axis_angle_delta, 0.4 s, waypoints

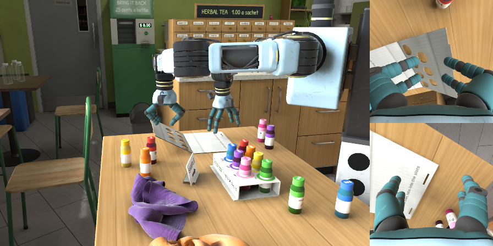R 390 -71 46, -4 -9 -99, -40 -91 10, 112, tips 18 -66 131, 19 66 131, -19 66 131, -19 -66 131. L 514 188 96, 0 0 -100, 93 37 0, 39, tips 19 28 112, 19 -28 112, -19 -27 112, -19 27 112. Base. Camera -74 1094 436, 47 -83 -29, -87 -49 0

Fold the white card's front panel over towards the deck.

right position: -2.8 -3.1 -1.2; rotation: 0.04 0.02 1.00 12.2; gripper: 11.2; thumb: 0.0 0.0 0.1; index: 0.0 0.0 0.0; middle: 0.0 0.0 0.0; ring: 0.0 0.0 0.0
left position: 1.7 0.4 -0.2; rotation: 0.02 -0.02 1.00 17.4; gripper: 3.9; thumb: 0.0 0.0 0.1; index: 0.0 0.0 0.0; middle: 0.0 0.0 0.0; ring: 0.0 0.0 0.0
base: 0.0 0.0 0.0
